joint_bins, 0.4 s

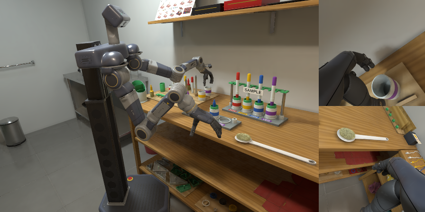R joints 12 26 15 109 10 -101 -22, 481 -320 131, 0 0 -100, 100 0 0, 96, tips 15 -12 123, 21 106 124, 4 106 125, -13 107 122, -28 104 102. L joints 12 71 63 48 -51 -59 -10, 612 574 115, 0 0 -100, -71 -71 0, 72, tips 15 -3 125, 24 -90 126, 7 -91 126, -10 -40 66, -21 -39 59. Torso joints 574. Base. Camera 389 -1161 602, -11 93 -36, 99 8 -9

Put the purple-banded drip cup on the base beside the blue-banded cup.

128 128 128 128 128 128 128 255 128 128 128 128 128 128 128 128 128 128 128 128 128 128 128 129 119 135 122 129 142 128 192 128 128 128 128 128 128 128 128 128 128 128 128 128 128 128 129 128 128 128
